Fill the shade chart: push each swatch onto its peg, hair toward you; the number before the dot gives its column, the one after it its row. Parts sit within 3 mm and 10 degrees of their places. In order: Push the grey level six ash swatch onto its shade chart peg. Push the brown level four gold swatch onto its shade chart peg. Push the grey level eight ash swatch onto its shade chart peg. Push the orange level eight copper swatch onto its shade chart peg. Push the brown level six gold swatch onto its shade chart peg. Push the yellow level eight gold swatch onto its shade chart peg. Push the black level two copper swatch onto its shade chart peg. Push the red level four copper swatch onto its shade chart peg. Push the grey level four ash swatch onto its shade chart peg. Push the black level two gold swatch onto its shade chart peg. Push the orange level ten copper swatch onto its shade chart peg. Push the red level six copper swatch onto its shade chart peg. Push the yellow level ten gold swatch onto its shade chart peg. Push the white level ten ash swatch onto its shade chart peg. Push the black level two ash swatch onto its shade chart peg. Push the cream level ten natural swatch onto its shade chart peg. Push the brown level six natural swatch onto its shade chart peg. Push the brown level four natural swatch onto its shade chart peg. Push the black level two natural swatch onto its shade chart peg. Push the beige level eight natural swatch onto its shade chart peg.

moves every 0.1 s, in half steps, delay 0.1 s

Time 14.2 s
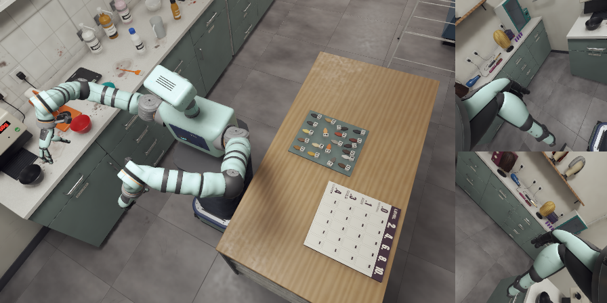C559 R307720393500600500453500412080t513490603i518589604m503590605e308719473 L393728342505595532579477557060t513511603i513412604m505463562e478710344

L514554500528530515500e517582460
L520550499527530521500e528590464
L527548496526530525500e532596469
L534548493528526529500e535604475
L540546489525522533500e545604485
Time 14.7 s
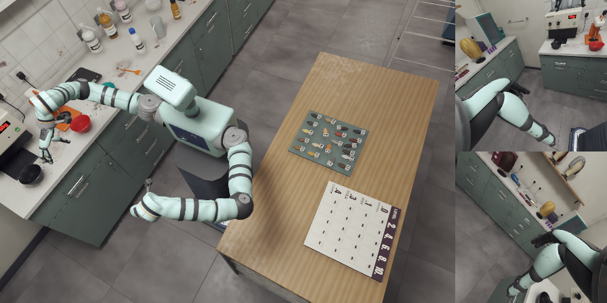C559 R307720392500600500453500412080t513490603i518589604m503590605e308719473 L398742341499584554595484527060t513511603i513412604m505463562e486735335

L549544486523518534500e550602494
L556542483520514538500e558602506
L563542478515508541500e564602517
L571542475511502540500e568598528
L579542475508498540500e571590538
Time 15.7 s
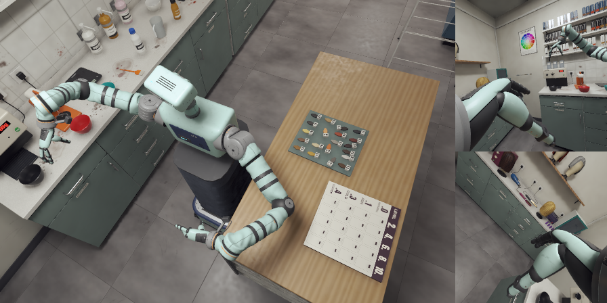C559 R307720392500600500453500412080t513490603i518589604m503590605e308719473 L437765329445560558582549528060t513511603i513412604m505463562e527781356

L599556527449496514500e578514588
L590568556422514503500e574496590
L581574574401532496500e565484584
L575568575390548494500e554478576
L575556561380558492500e543480568
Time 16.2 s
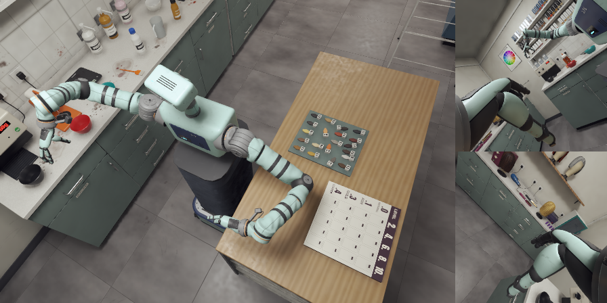C559 R307720392500600500453500412080t513490603i518589604m503590605e308719473 L462784341445583510578556470060t513511603i513412604m505463562e547780380

L587540537372562489500e535486569
L608522510365564481500e528496574
L634504488367560472500e523500581
L655490481379550457500e518506588
L676482489406528446500e511504591
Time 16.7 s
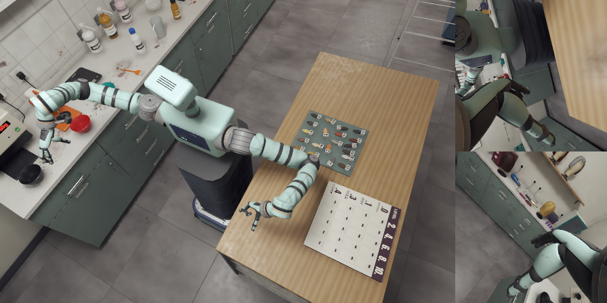C559 R307720392500600500453500412080t513490603i518589604m503590605e308719472 L494788340447563443542462418060t513511603i513412604m505463562e555780403

L707484509444484446500e504508608
L736498544491420468500e491516626
L724516580526374502500e477520622
L678528599538364529500e471518603
L633534601538370541500e470514584
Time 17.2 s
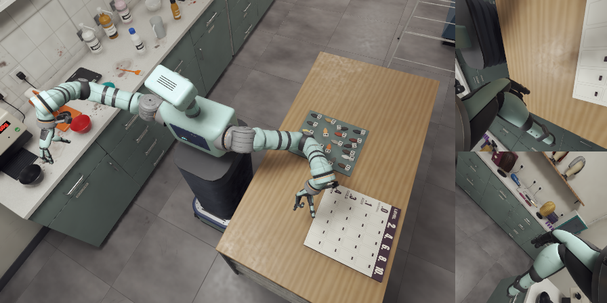C559 R307720393500600500453500412080t513490603i518589604m503590605e308719472 L552789353509568427578449463060t513511603i513412604m505463562e552784433

L601534600533380544500e470510572
L579532598529390545500e470510560
L563528598527400545500e469510554
L551524594523408542500e469506550
L542520588520416538500e470502548
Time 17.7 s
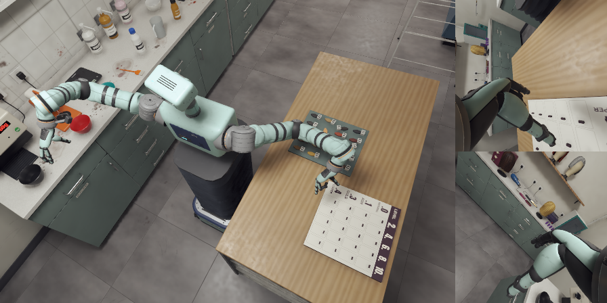C559 R307720393500600500453500412080t513490603i518589604m503590605e308719472 L574798381528592472588487545060t513511603i513412604m505463562e544786450

L533516581516426535500e473502538
L524512573515434533500e476500533
L520508564511442528500e479498529
L515504553508450524500e479498527
L511502544507460519500e484496522
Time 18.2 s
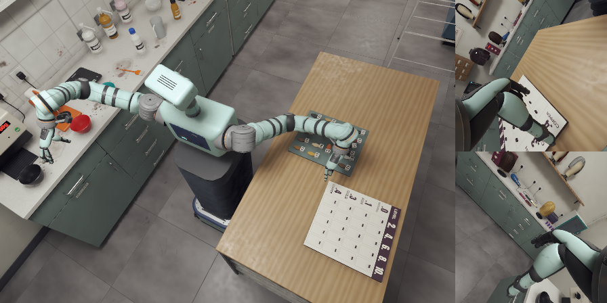C559 R307720393500600500453500412080t513490603i518589604m503590605e308719472 L581801401509600496548500587060t513511603i513412604m505463562e537786459

L508502536506468515500e487498516
L506502525504478511500e490500511
L503500517503486507500e495498507
Le495502503
hold
